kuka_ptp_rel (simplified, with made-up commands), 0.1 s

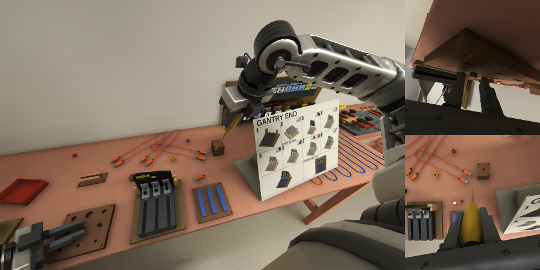R joints 98 69 -76 132 -93 93 -118, 386 -250 309, 37 0 -93, 0 -100 0, 25. L joints 10 63 -38 86 -46 50 -100, 403 271 30, 28 -81 -51, 94 33 0, 25. Torso joints 475. Base. Camera 118 -35 538, 70 -31 -64, -41 -91 0

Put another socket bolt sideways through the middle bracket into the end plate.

R: GRIP(15.5)
L: PTP_REL {A1 0.01, A2 -0.04, A3 -0.01, A4 -0.05, A5 0.00, A6 0.05, A7 -0.05}
L: GRIP(8.7)
